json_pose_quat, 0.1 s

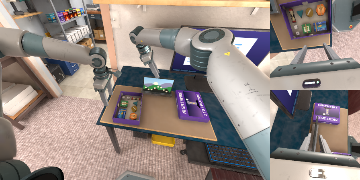R 708 -15 186, 2 -50 -87, -100 -3 0, 36. L 506 251 117, 0 0 -100, -100 -5 0, 75. Base. Camera 136 19 588, 70 14 -70, 19 -98 0
{"right": {"position": [0.708, -0.015, 0.186], "rotation": [0.180, 0.693, -0.673, 0.186], "gripper": 0.036}, "left": {"position": [0.506, 0.251, 0.117], "rotation": [0.002, -0.725, 0.688, 0.000], "gripper": 0.075}, "base": [0.000, 0.000, 0.000]}

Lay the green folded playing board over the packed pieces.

{"right": {"position": [0.709, -0.027, 0.166]}}
